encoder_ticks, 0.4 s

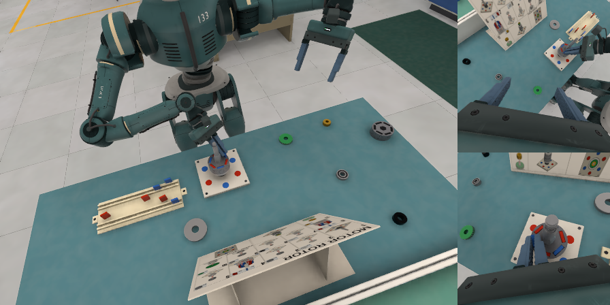R joints 57 30 -84 126 -154 78 63, 406 1 919, 55 33 -76, 52 -86 0, 6. L joints 89 80 -61 113 -69 86 -19, 415 302 1158, 29 -42 -86, -83 -56 0, 90. Torso joints 422. Base. Camera 935 -54 1591, -61 9 -79, 28 95 -11
2702,2389,1093,3479,291,2935,2760,6,3057,2953,1350,3329,1266,3028,1837,90,422,0,0,2048

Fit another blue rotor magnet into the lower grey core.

2702,2389,1093,3479,291,2935,2760,21,3058,2953,1350,3329,1266,3028,1837,90,422,0,0,2048
